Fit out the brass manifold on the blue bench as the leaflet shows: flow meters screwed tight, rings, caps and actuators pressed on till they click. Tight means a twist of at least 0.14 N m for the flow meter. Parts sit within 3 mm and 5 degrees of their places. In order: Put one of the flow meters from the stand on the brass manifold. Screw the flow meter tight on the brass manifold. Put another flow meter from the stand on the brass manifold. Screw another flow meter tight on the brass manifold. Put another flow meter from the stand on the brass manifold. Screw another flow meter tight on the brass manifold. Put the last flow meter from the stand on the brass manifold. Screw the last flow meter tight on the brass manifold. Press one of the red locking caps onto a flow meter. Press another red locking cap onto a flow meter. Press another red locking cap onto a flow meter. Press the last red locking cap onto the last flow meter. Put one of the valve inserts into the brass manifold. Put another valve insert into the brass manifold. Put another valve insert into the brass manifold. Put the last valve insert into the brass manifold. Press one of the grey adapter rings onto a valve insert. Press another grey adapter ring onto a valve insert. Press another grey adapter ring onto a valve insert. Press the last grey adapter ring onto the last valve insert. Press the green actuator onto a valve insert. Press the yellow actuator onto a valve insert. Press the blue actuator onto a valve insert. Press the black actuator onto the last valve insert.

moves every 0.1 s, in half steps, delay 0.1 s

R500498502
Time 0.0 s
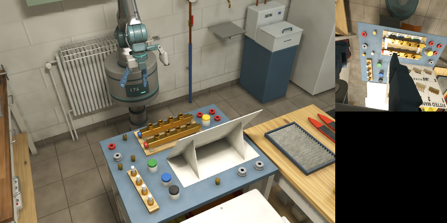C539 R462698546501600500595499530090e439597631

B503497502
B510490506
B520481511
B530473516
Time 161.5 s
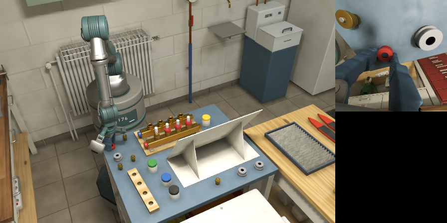C539 R410780522484599504478500402034e416629555

hold
R508474503
R518452502
R539440503500498500500
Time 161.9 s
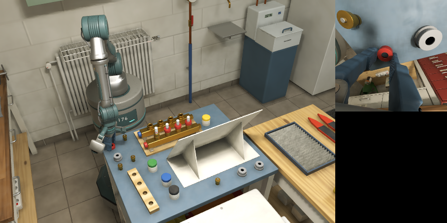C539 R411777522484599504478500402034e417626559

R561440502500494500500
R585438501500492500500
R599438501500492500500
R605438502502492500500
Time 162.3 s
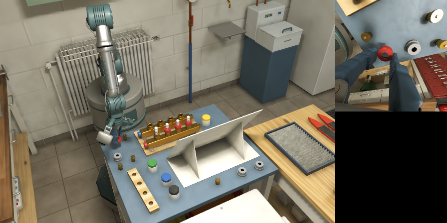C539 R426764522483599502483499402034e424620570

R607438502502492498500
R609438501502492498500
R607440504500492498500
R599446503500492498500
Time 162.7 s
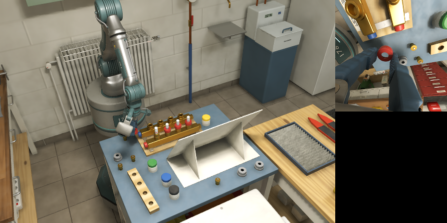C539 R449751523483598502489500401034e431617579

R589452502502494498500
R573468500502494500500
R557484500500494500500
R536504499
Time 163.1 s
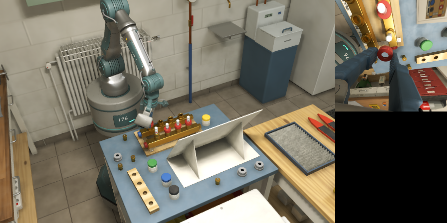C539 R467743523482598501494500400034e436618581

R520514499
R508512501
R502504502
R498498502
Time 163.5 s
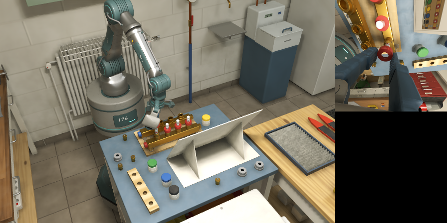C539 R472745523483598501495500400034e439619579

hold
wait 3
R496498501
hold
hold
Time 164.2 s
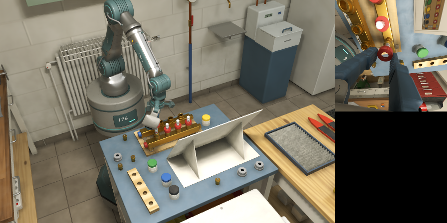C539 R471745523483599501495500400034e438619579

hold
R498512502500500502500
R498528502501500504500
R498532502501500504500
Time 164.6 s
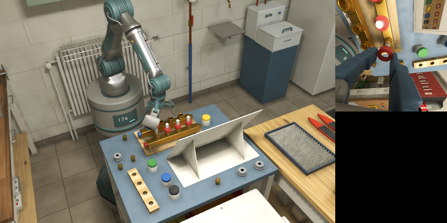C539 R471747523482598501495500400034e440621577

R498526502
R498530502
R498536502
R498534502
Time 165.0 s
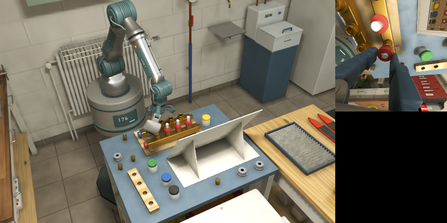C539 R471754523480598501495500400034e443624574

R498528502
R498520502
R498516502
R498516502
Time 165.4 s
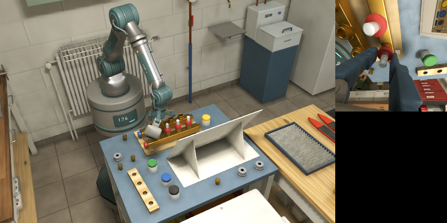C539 R471759523481598501495500400034e444625572

R498514502
R498504502
R498492502
R498490502
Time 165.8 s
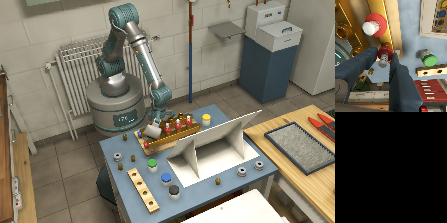C539 R471759523481598501495500400034e444625572

hold
hold
R498496502500500500500
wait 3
R498498502
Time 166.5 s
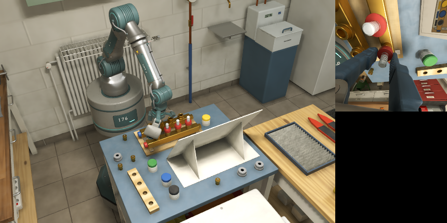C539 R471759523481598501495500400034e444625572

hold
hold
hold
R498498502500500500510
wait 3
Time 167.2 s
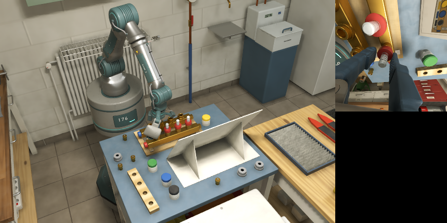C539 R471759523481598501495500400044e444625572

hold
hold
R498492500
R500484498500500500487
R504462497
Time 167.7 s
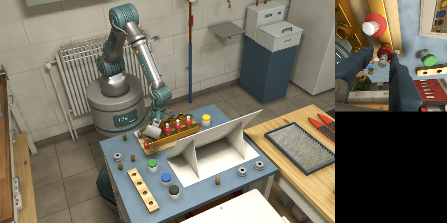C539 R471759523481598501495500400044e444625572

R506444499500502500500
R494442499500512500500
R473456498500522500500
R445474499500532500500
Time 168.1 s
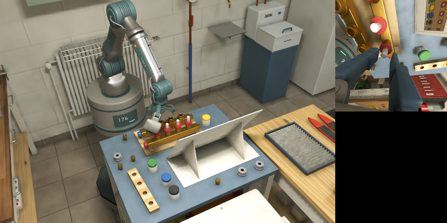C539 R471748522481598502489500401031e439621577

R424490506500538500500
R402510523500538500500
R390526539500536502500
R386542552500546502500
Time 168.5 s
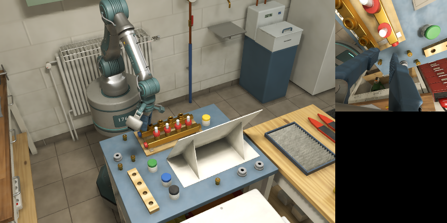C539 R453748525483598507463500407031e430617578

R393550557500554500500
R406554551500542498500
R424550538498524498500
R451546525498512500500
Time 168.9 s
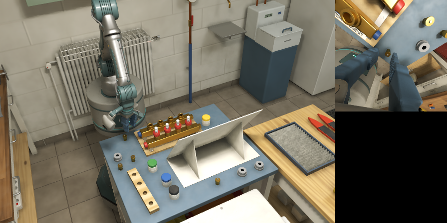C539 R431759535488598512435501424031e422617576

R474538516
R491522507
R499506504498500500500
R500498502
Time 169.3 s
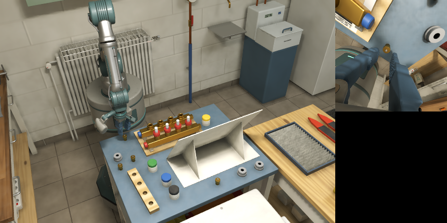C539 R426767537488599512432501427031e422619572

hold
hold
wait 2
R502498502
hold
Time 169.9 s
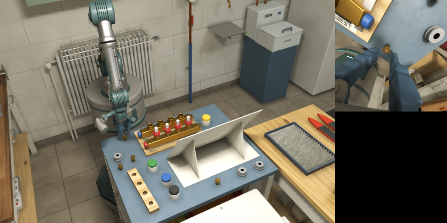C539 R426766537488599511432500427031e422619572

hold
hold
R497520506
R493542511
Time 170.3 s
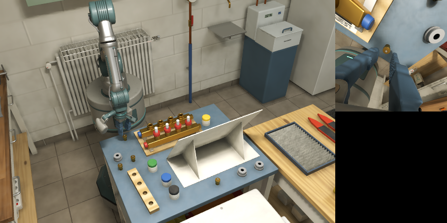C539 R426768538488599511432500427031e422620570

R493546509
R495538507
R499520508
R503506508500500500500
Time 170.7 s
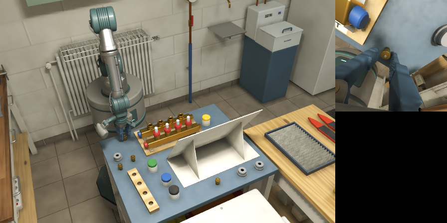C539 R425777539488599512432500427031e424624563

hold
hold
R500496502500500500482
hold
hold
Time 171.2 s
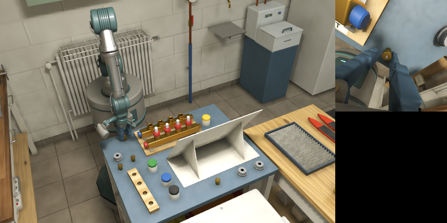C539 R426776539488599512432500427031e424624563

hold
hold
hold
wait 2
R507472505500496500500
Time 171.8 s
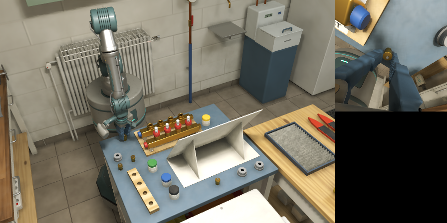C539 R426776539488599512432500427021e424624563

R515446510500488500500
R535426519500476502500
R556422527503468504500
R577426530503464504500
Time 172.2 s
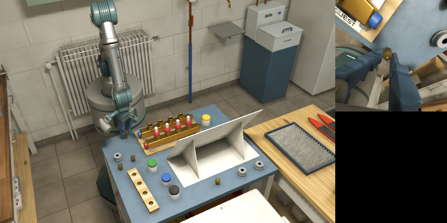C539 R431765542485598510442500419021e425616578

R589438532502466502500
R599456533502476500500
R608472534502486498500
R614480535501488496500
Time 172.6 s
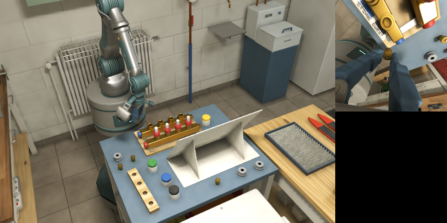C539 R451753549481598507461499408021e431613590

R618482538501484496500
R618482540501480496500
R618482538501476496500
R615488533501474496500
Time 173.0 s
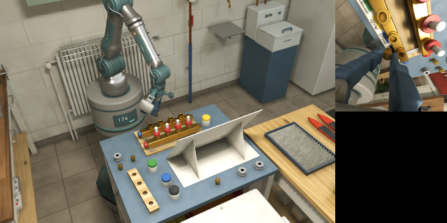C539 R476749557482598504473499404021e440615594

R611494529501474496500
R594504524501478496500
R571512517502482498500
R544522510502488498500
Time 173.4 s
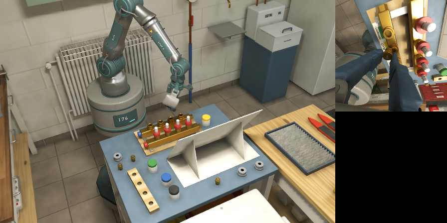C539 R498749563482598501491500400021e451619595

R525526505
R508516503500498498500
R502504502
R498498500
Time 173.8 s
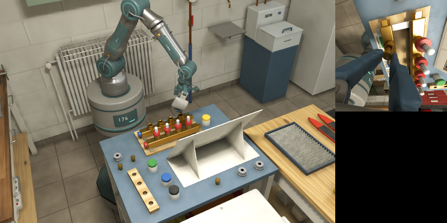C539 R503753564483599501495500400021e455621594

hold
hold
hold
hold
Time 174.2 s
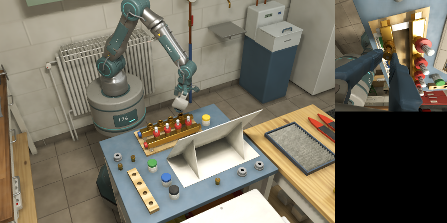C539 R503753564483599501495500400021e455621594

R494496501
hold
hold
R498498502
hold
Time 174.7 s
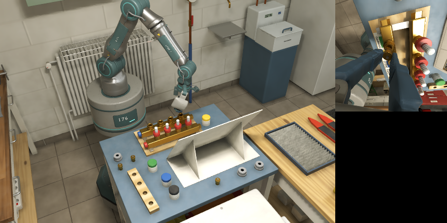C539 R503753564483599501495500400021e455621594

R498504500
R496516501
R496522503
R496520503
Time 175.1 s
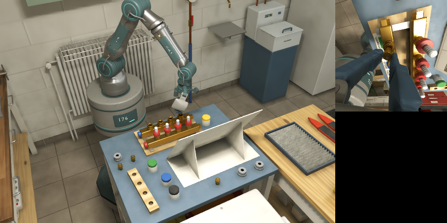C539 R503756564483599501495500400021e457623593

R496518503
R496522501
R498520500
hold
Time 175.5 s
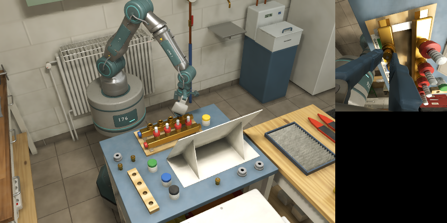C539 R503761564483599501495500400021e459624591

R496502503
hold
hold
R498498500500500500500
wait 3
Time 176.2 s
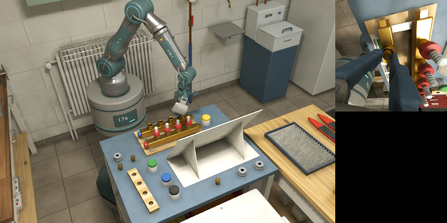C539 R503761564483599501495500400021e460624591

hold
hold
hold
hold
R498498500500500500510
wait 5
R496498499
R498496498
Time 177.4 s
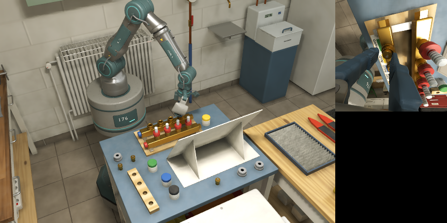C539 R503761564483599501495500400031e460624591

R502474498
R504450497
R493448493
R477460483500502498500
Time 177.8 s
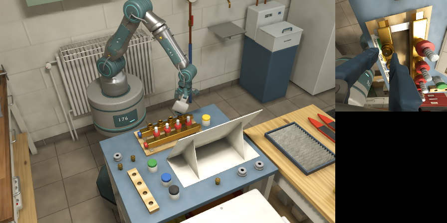C539 R503754563483599501495500400031e455621593

R453472466500504498500
R431478453500506498500
R409486442500508498500
R398492431499512496500
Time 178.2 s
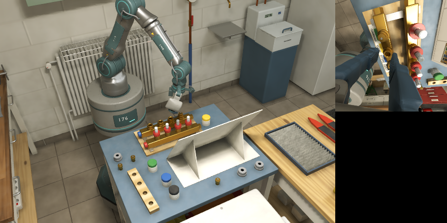C539 R492749555485599501492500400031e445617591

R391496428499518496500
R389498426497526496500
R393506424497538496500
R400516419497550494500
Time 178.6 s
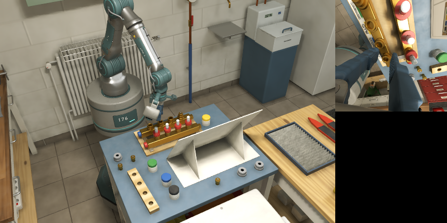C539 R470749539490599503476501403031e434615585

R411532409495560495500
R422540404493564495500
R434540398491558495500
R440534401491550495500
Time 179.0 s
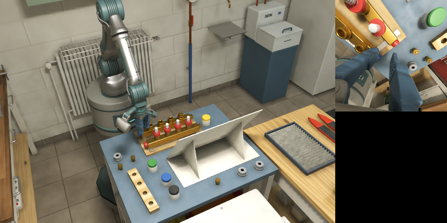C539 R452756518497600505437502422031e428621570

R452530416494534497500
R465528434494520499500
R480532458494510499500
R491532481
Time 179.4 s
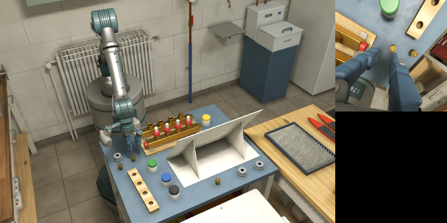C539 R442763501500600502421501438031e425627559

R497520494496502501500
hold
hold
R502496502500500500500
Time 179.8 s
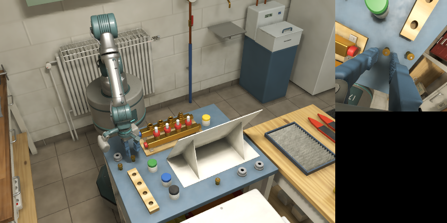C539 R442767500500600500420500440031e425628557

hold
hold
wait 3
R503498504
hold
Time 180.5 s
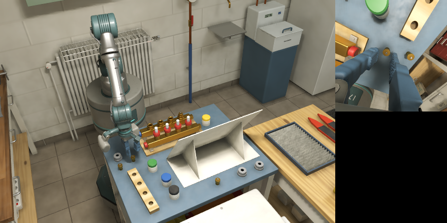C539 R442767500500600500420500440031e425628557

hold
hold
R496520503
R494542503
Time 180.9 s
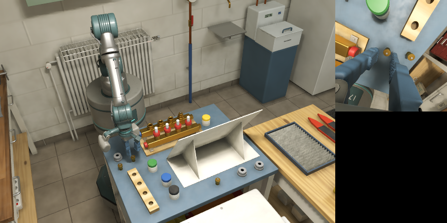C539 R442767500500600500420500439031e426629556

R496548503
R500538502
R503520506
R503506506
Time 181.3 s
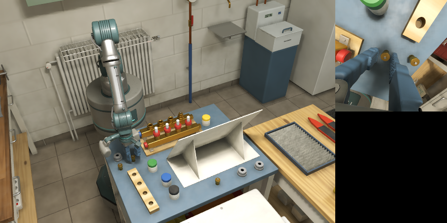C539 R442777500500600500420500440031e427634551

R503498504
hold
R500496502500500500481
hold
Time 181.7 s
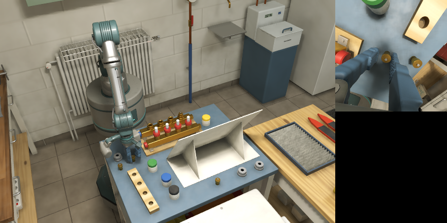C539 R442777500500600500420500440031e427634551

R500498502
hold
hold
hold
R505472507498496500500
